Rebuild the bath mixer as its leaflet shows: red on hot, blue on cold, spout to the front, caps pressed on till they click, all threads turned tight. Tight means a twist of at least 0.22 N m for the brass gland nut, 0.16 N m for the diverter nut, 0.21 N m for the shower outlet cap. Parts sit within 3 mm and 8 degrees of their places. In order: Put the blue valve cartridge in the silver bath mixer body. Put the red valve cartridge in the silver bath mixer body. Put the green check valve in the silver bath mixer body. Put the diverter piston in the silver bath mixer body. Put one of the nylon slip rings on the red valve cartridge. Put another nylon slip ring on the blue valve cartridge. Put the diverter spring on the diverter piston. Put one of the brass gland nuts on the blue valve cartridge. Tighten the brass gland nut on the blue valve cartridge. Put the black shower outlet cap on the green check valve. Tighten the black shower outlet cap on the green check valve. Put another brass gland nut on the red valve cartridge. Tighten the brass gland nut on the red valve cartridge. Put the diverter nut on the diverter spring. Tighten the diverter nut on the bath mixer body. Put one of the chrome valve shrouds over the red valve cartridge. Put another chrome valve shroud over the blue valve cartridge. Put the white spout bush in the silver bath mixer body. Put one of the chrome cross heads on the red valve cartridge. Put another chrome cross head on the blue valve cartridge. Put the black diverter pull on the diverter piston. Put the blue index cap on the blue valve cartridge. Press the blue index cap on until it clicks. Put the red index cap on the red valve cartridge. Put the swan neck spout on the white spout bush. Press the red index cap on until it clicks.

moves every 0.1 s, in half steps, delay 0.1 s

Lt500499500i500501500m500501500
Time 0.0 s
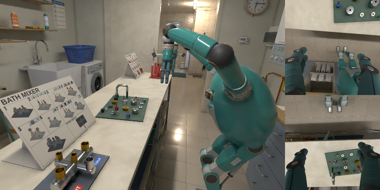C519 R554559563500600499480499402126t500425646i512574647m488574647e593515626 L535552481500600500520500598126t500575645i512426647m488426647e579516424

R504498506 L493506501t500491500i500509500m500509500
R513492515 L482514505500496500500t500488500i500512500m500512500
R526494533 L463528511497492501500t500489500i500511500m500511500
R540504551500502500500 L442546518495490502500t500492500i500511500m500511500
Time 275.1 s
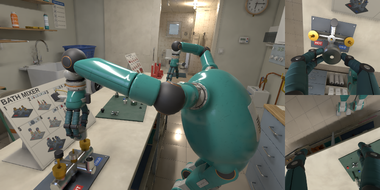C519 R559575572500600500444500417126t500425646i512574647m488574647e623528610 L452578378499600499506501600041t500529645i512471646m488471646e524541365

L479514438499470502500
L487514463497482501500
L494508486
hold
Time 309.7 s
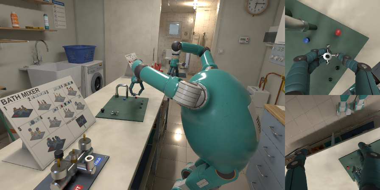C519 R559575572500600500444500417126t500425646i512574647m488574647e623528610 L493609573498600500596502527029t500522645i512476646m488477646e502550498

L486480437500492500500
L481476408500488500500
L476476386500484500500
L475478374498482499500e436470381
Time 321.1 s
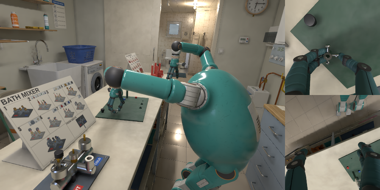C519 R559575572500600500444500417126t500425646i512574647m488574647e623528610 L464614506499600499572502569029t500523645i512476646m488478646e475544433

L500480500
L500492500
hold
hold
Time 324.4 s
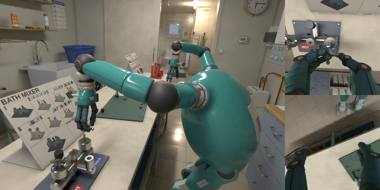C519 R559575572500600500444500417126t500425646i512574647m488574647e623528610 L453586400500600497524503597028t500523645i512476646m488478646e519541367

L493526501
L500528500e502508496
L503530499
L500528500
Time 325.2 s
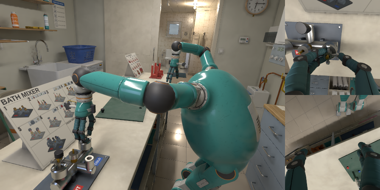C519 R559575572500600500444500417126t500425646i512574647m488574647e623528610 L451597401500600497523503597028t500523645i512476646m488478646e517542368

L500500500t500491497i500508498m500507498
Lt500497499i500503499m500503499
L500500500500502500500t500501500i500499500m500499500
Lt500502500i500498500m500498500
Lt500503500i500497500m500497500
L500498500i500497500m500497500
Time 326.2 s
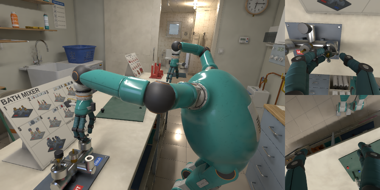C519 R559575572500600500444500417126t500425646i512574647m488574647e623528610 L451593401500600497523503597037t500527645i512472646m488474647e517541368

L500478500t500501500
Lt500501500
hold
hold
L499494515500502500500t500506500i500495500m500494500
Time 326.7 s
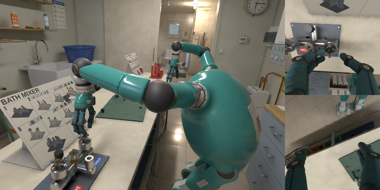C519 R559575572500600500444500417126t500425646i512574647m488574647e623528610 L451588401500600497523503597038t500528645i512473646m488473647e517541368

L501490534500504500500
L506494565500510500500t500504500
L512500593500516500500
L520510614500520500500
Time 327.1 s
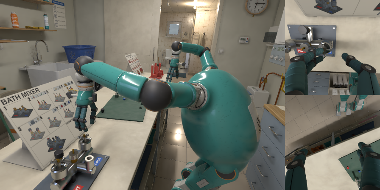C519 R559575572500600500444500417126t500425646i512574647m488574647e623528610 L452587408500600497527503596048t500533645i512469646m488468647e514540370

L523520625503520499500
L523526630503520499500
L517526629500522500500
L506526628500522500500e434488570
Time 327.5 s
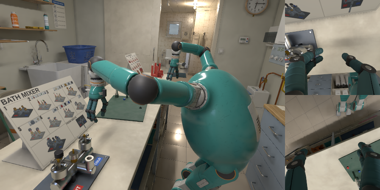C519 R559575572500600500444500417126t500425646i512574647m488574647e623528610 L456591434499600497541503591048t500533645i512468646m488467647e504539378

L495526627502522501500
L482522627502522501500
L472526625503522499500
L463524625502522501500
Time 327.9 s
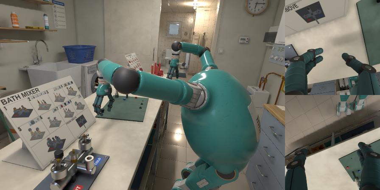C519 R559575572500600500444500417126t500425646i512574647m488574647e623528610 L456596462499600497555503583048t500533645i512468646m488467647e489537396

L458524622502522501500
L456524621502522501500
L457526619502522501500e471514622
L463530611501520503500
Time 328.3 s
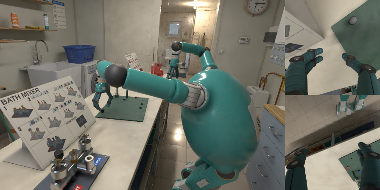C519 R559575572500600500444500417126t500425646i512574647m488574647e623528610 L448601489499600498568502573048t500533645i512468646m488467647e478539421

L471530599501516503500
L481528571501510503500
L489520541501506503500
L494510517
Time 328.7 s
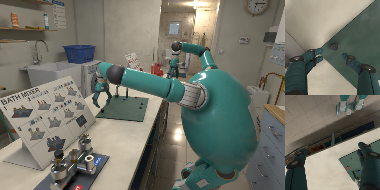C519 R559575572500600500444500417126t500425646i512574647m488574647e623528610 L442608510499600498577502564048t500533645i512468646m488467647e475544443

hold
hold
L501500498
Lt500496500i500504500m500504500
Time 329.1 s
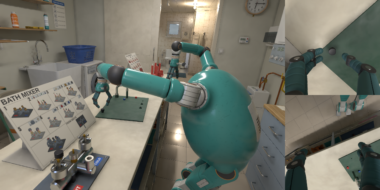C519 R559575572500600500444500417126t500425646i512574647m488574647e623528610 L441609512498600498577503563048t500533645i512468646m488467647e475545446

L501508498t500495500i500505500m500505500
L501516498500502500500t500495500m500505500
L501526498t500495500i500505500m500505500
L501532498t500495500i500505500m500505500
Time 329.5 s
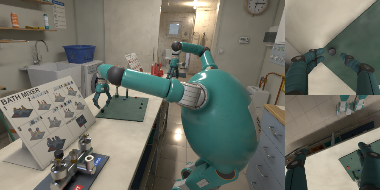C519 R559575572500600500444500417126t500425646i512574647m488574647e623528610 L441611512498600498578503563040t500529645i512472646m488471647e475545445

L503530499t500495500i500505500m500505500
L501520498t500495500i500505500m500505500
L500510500t500495500i500505500m500505500
Lt500495500i500505500m500505500
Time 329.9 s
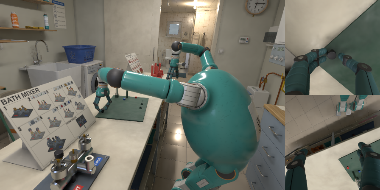C519 R559575572500600500444500417126t500425646i512574647m488574647e623528610 L442617512498600498578503563028t500523645i512478646m488477647e475548445

Lt500495500i500505500m500505500
Lt500495500i500505500m500505500
Lt500495500i500505500m500505500
Lt500501500i500499500m500505500
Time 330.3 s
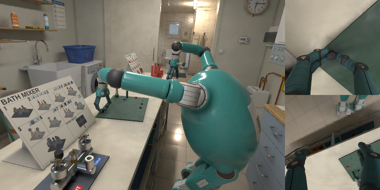C519 R559575572500600500444500417126t500425646i512574647m488574647e623528610 L442617512498600498578503563018t500518646i512482647m488483647e474548445

Lt500496499i500503499m500502499
Lt500490496i500508497m500506497
Lt500486495i500510497m500507497
L500498500t500488495m500508497
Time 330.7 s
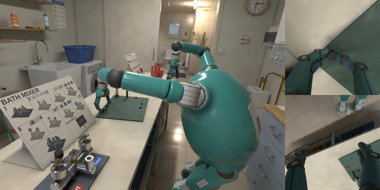C519 R559575572500600500444500417126t500425646i512574647m488574647e623528610 L442617512498600498578503563016t500517646i512483647m488485647e474548445

L500492500
L500482500m500508497
L500466500i500510496
L500456500
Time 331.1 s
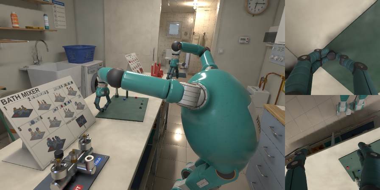C519 R559575572500600500444500417126t500425646i512574647m488574647e623528610 L442615511498600498578503563014t500515645i512483647m488485646e475548445

L500462500
L499474502
L500486500
hold
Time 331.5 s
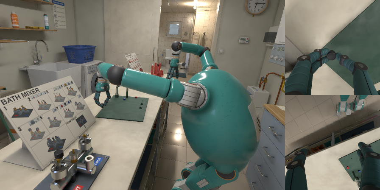C519 R559575572500600500444500417126t500425646i512574647m488574647e623528610 L441607511498600499578503563014t500515645i512484646m488485646e475544445

hold
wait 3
L499502502
hold
hold
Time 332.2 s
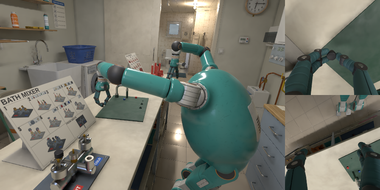C519 R559575572500600500444500417126t500425646i512574647m488574647e623528610 L441607512498600498578503563014t500515645i512484646m488485646e475544445

hold
L502494487500498500500
L503486470500494500500
L503478444500488500500
L505474418500480500500
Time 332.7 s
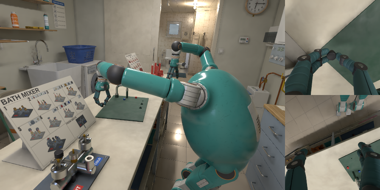C519 R559575572500600500444500417126t500425646i512574647m488574647e623528610 L442606509498600498577503564014t500515645i512484646m488485646e475543442

L506472396501474498500e512476403
L506472383501472498500e521474394
L508474379498472499500t500488495m500509497
L508476379498470499500t500487494i500512496m500510496
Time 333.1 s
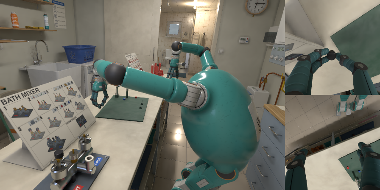C519 R559575572500600500444500417126t500425646i512574647m488574647e623528610 L443600488498600499564502577014t500515645i512484646m488485646e478538422

L506478383498470499500t500485494i500513496m500511496
L505476382498470499500t500484493i500514495m500512496
L505476380498470499500
L508476379500470500500
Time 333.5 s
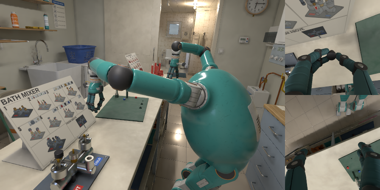C519 R559575572500600500444500417126t500425646i512574647m488574647e623528610 L444595462498600497546503589014t500515645i512484647m488485646e486537400

L507476381500470500500
L507476381498470499500t500489496i500510497m500508497
L507476381498470499500
L507478381498470499500
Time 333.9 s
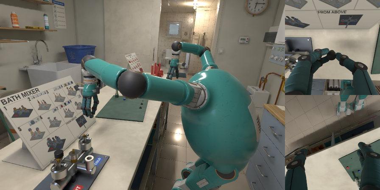C519 R559575572500600500444500417126t500425646i512574647m488574647e623528610 L446590436499600497524503597014t500515645i512484647m488485646e498538383

L508478379498470499500
L507478381498470499500e550514458
L507480381499470502500
L506486383499470502500t500488495i500511496
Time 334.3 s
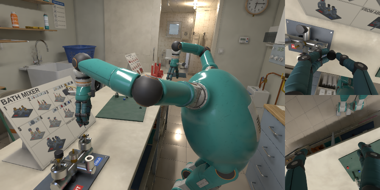C519 R559575572500600500444500417126t500425646i512574647m488574647e623528610 L447585410500600497502503600014t500516645i512484647m488485646e510540373

L506496387498472499500t500489495i500510496
L505506404498478499500
L504512433498484499500
L502514459497490501500
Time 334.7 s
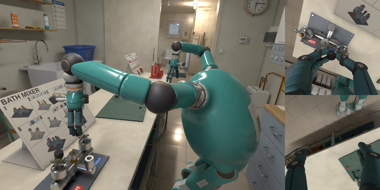C519 R559575572500600500444500417126t500425646i512574647m488574647e623528610 L448583386500600497482503598014t500516645i512484647m488485646e518542367

L502508483499496502500t500489496
L500502496
hold
hold
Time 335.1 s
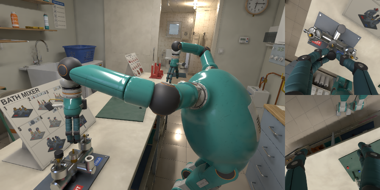C519 R559575572500600500444500417126t500425646i512574647m488574647e623528610 L449585381500600496477503597014t500516645i512484647m488485646e520542366

L496506500
L489512499497500501500
L487522498
L490530497
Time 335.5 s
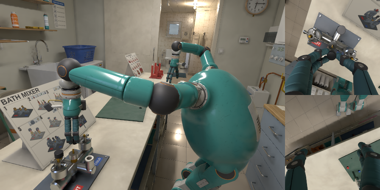C519 R559575572500600500444500417126t500425646i512574647m488574647e623528610 L447586381499600496478504597014t500516645i512484646m488485646e520542366

L495528497
L497520501499500502500
L499512502
L500508500
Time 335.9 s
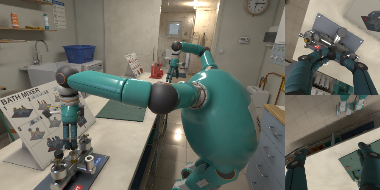C519 R559575572500600500444500417126t500425646i512574647m488574647e623528610 L446592380499600495477505597014t500516645i512484646m488485646e519542366

L501506498
hold
L500500500
hold
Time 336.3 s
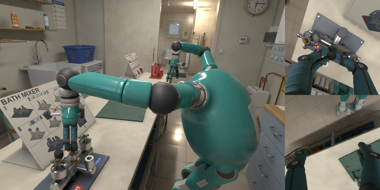C519 R559575572500600500444500417126t500425646i512574647m488574647e623528610 L446593380499600495477505597014t500516645i512484646m488486646e520542366

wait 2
L500506500t500485494i500512496m500510497
L500514500t500484493i500513495m500510496
L500518500
L500518500m500511496
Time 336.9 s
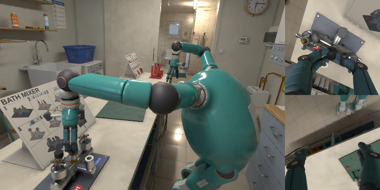C519 R559575572500600500444500417126t500425646i512574647m488574647e623528610 L446595380499600495477505597013t500515645i512484646m488485646e520542366

L500522500t500483492i500515494m500513495e501508498
L500526500t500481492i500517494m500514495
L501524498t500479490i500518493m500516493
L501522498
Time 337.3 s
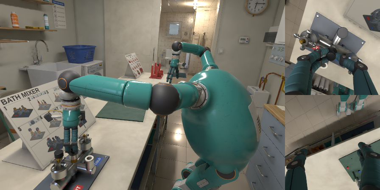C519 R560575572500600500444500417126t500425646i512574647m488574647e623528610 L446596381498600494477505597013t500514644i512483646m488485646e520542366

L501516498
L501508498
L501502498
L501496498
L500494500
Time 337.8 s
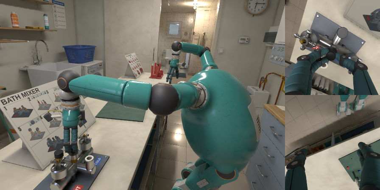C519 R559575572500600500444500417126t500425646i512574647m488574647e623528610 L446595381498600494477505597013t500514644i512483646m488485645e520542366

L500492500
L500492500
L500492500
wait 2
Lt500489495i500509497m500508497
L500492500500502500500t500499500i500500501m500501500
